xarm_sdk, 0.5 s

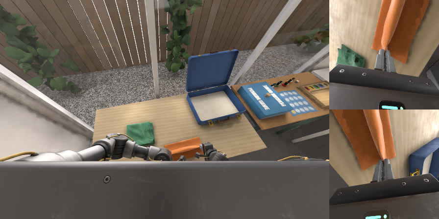R 300 -254 64, 55 11 -83, 81 19 56, 4. L 248 -33 66, 54 -6 -84, -82 -24 -52, 4. Base. Head 0 58. Camera 119 0 839, 53 0 -85, 0 -100 0
right.set_servo_cartesian([300.4, -254.3, 64.0, 146.0, 1.0, 102.4])
right.set_gripper_position(30)
left.set_servo_cartesian([248.5, -32.6, 65.9, -148.3, -10.3, -79.8])
left.set_gripper_position(30)
base.move(0.0, 0.0, 0.0)
head.move(-0.1, 58.0)

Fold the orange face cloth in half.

right.set_servo_cartesian([285.8, -257.7, 35.6, 141.4, 1.4, 102.4])
right.set_gripper_position(26)
left.set_servo_cartesian([233.2, -36.2, 37.4, -145.1, -10.4, -80.3])
left.set_gripper_position(0)
